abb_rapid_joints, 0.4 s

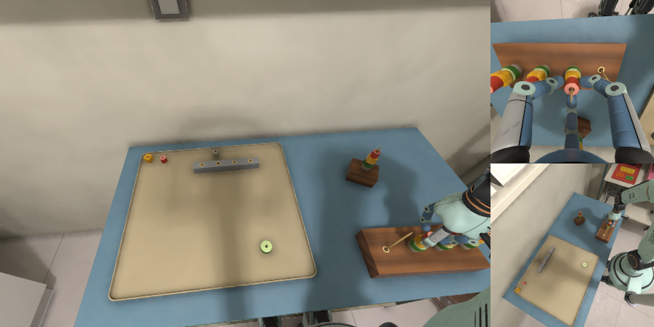R joints 51 4 130 6 40 -112, 190 -270 940, -5 -3 -100, 55 83 -6, 29, tips 0 -24 146, 19 11 147, -19 10 147. Torso joints 228. Base. Camera 50 201 1469, 61 -7 -79, -11 -99 0
MoveAbsJ [50.8,3.9,130.1,6.3,40.3,-111.9], vmax, fine, tool0;
g_MoveTo 28.9;
Set_thumb [0.0,-23.7,146.3];
Set_index [18.7,10.9,146.6];
Set_middle [-19.4,10.3,146.9];
Set_torso [228.5];
Set_base [0.0,0.0,0.0];

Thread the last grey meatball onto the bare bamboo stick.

MoveAbsJ [51.0,2.7,129.6,6.1,41.9,-111.9], vmax, fine, tool0;
g_MoveTo 33.8;
Set_thumb [0.0,-24.9,146.3];
Set_index [21.5,12.0,146.7];
Set_middle [-21.4,12.3,146.9];
Set_base [-0.1,-0.2,0.0];
